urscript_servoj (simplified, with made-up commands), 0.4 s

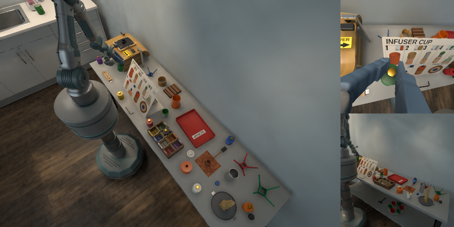R joints -28 31 137 -92 30 -22, 453 82 1121, 40 -35 -84, -66 -75 0, 19. Torso joints 438. Base. Camera -246 -814 2090, 45 28 -85, 55 -84 2
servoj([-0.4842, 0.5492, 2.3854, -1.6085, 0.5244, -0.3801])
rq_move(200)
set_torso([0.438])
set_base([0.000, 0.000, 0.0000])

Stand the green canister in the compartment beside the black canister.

servoj([-0.2563, 0.3724, 2.3778, -1.1955, 0.5210, -0.7983])
rq_move(254)
set_base([0.000, 0.000, 0.0001])
